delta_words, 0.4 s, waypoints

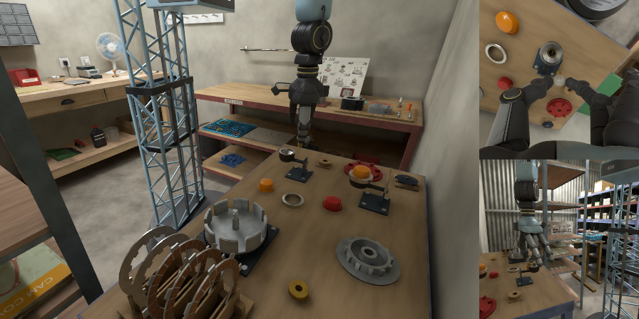R 196 284 723, 1 100 -1, 18 0 98, 21, tips 0 -23 176, 30 116 164, 0 22 177, -30 116 164. Camera 1238, -1 46 89, 100 1 0

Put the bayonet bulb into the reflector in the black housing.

R left 46 up 2 near 11 ccw 15 close 3t500501499i500500500m500498499r500500500
